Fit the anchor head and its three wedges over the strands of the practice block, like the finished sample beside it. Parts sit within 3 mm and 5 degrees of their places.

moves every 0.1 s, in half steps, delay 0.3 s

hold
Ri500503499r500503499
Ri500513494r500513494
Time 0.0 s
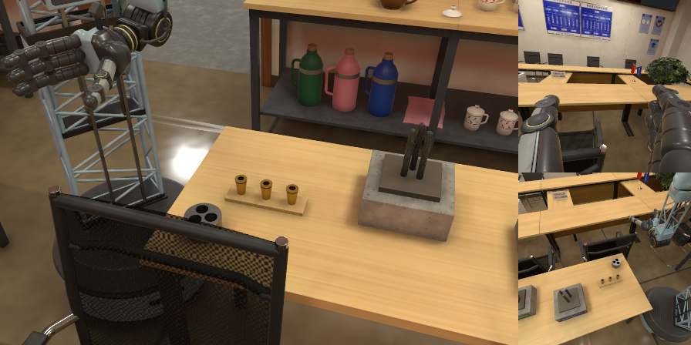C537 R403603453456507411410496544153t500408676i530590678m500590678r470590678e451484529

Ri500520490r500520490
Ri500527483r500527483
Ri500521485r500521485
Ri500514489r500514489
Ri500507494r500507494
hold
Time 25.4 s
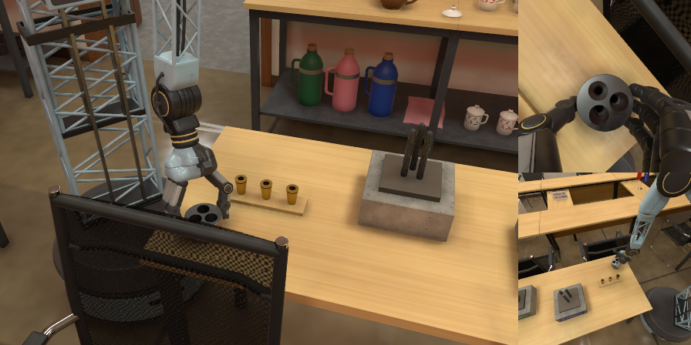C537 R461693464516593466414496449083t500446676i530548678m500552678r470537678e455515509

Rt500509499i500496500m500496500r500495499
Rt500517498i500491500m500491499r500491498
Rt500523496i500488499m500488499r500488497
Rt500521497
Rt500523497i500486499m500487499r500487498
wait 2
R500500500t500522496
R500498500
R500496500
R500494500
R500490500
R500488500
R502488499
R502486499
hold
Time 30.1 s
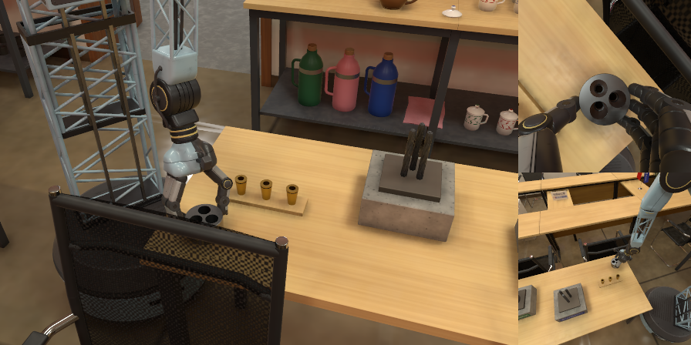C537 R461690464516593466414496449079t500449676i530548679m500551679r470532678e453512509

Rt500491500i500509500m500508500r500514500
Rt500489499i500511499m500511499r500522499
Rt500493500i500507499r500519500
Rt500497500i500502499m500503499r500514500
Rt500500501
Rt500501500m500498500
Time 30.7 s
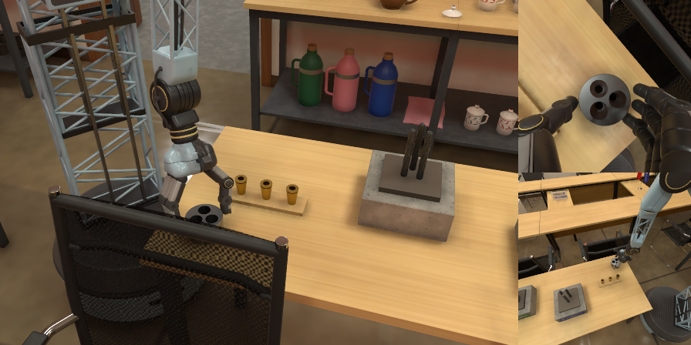C537 R461690464516593466414496449100t500439676i530560678m500562678r470552678e454512509

Rm500498500
Rm500497500
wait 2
R500500500500504500500t500503500i500496500m500497500r500496500
R501502497499508498500t500504500i500495500m500495500r500495500
R503502497499510498500t500504500i500495500m500495500r500495500e513506508
R501502497499510498500t500503500i500495500m500495500r500495500
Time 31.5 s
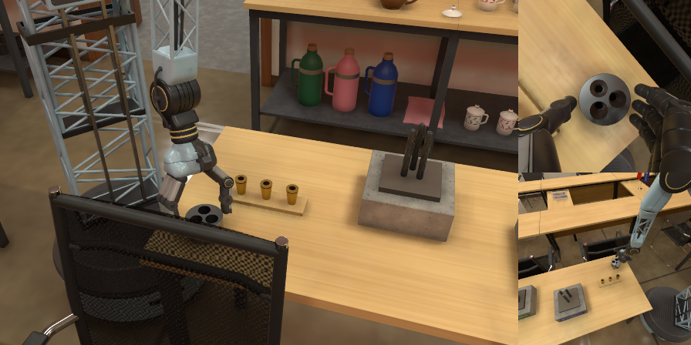C537 R461690464516593466414496449097t500439676i530559678m500559678r470559678e454512509

R502502499497508499500t500502500i500495500m500495500r500495500
R501502497497508499500t500502500i500495500m500495500r500495500
R501502497499508498500t500504500i500495500m500495500r500495500
R501502497499510498500t500505500i500495500m500495500r500495500
R502504499499510498500t500505500i500495500m500499500r500495500
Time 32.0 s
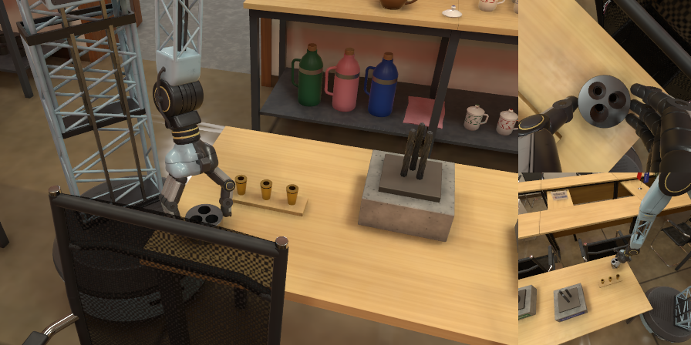C537 R462691463515592464410497456086t500443676i530551678m500552678r470551678e456513511

R504504499499510498500t500501500i500495500m500501500r500495500
R503504497497508499500t500499500i500495500r500495500
R501502497497508497500i500500501r500495500
R502502499499510496500i500501500r500495500
R501502497499510498500r500495500
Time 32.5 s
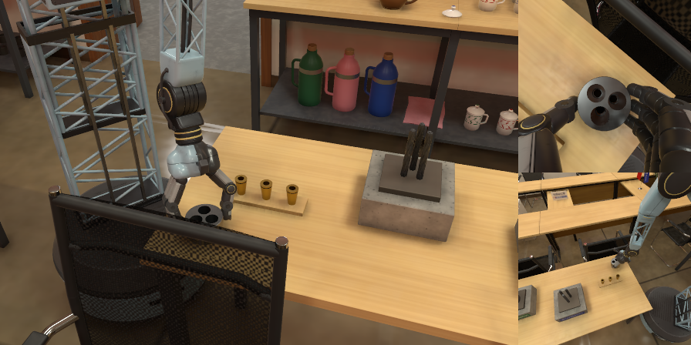C537 R462691462513592462407498464082t500446676i530545678m500551678r470544678e458515512

R503502497499508498500t500501500r500500501
R503502497497508499500t500509500i500495500m500496500r500497500
Rt500518498i500491499m500491499r500492498
Rt500523497i500488498m500487499r500487497
hold
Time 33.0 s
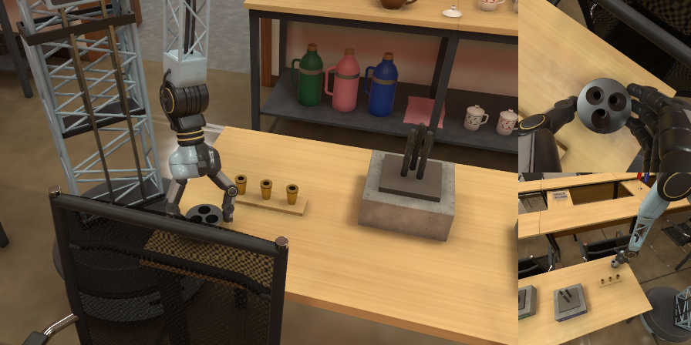C537 R462692462512591460404500472083t500446676i530545678m500552678r470541679e460516513

Rt500523497i500488499m500486499r500485498
Rm500486499
hold
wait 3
R497498499500502500500
R494496500500506500500
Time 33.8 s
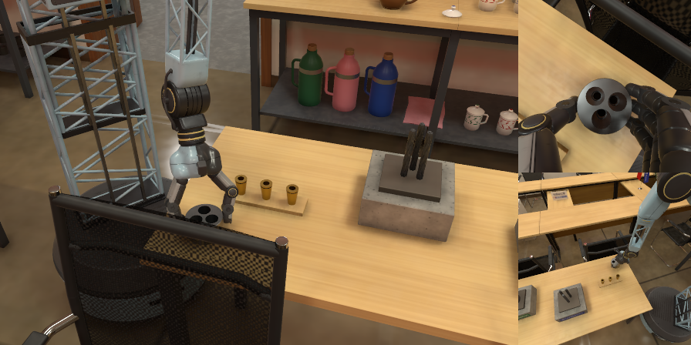C537 R462692462511591459404500473079t500448676i530542678m500551678r470540678e461516514

R492496501499508498500
R489498504499508498500
R487498504500510500500
R487498506500510500500
R487498506500508500500
R485498507500508500500
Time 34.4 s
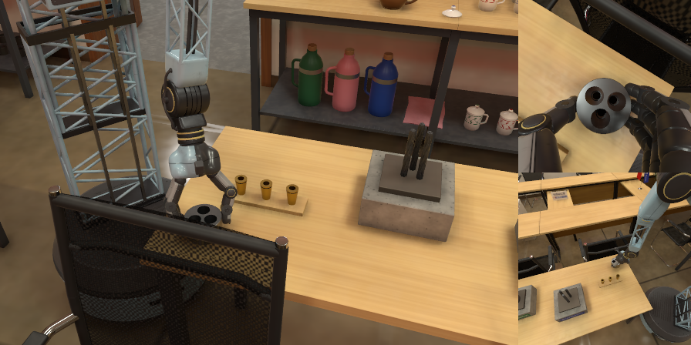C537 R461692462510590459403500478079t500447676i530541678m500549678r470539678e461516514

R485498507500510500500i500491498m500488499r500488498
R485498507500510500500
R487498506500508500500
R487498504500508500500
R485498505500508500500
